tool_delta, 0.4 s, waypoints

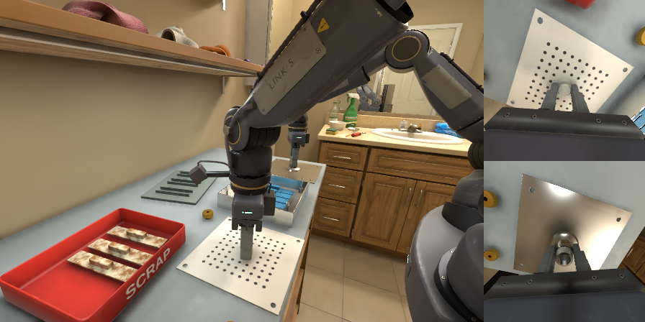R 206 267 815, 0 100 0, 7 0 100, 31. L 18 283 349, 0 100 1, 7 -1 100, 25. Base. Camera 301, 1 31 95, 100 -3 0

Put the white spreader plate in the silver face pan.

R500500500500500500489 L498514445500500500489
